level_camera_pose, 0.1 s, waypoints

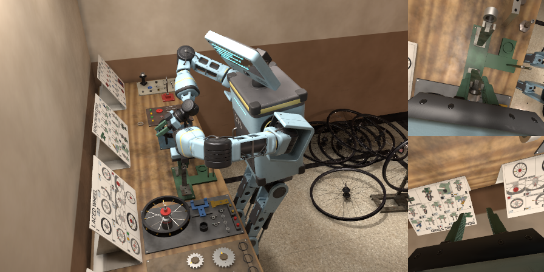R -246 939 1373, -81 55 -20, 24 0 -97, 48. L -111 1010 1188, -6 97 23, 97 0 24, 24. Base. Camera 1166, -1 58 82, 100 1 0
R439735593419555480524500403048 L472753547494597523597500524024 B500500500

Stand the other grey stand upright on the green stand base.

R439735593419555480523500403048 L472754547494597523597500523000
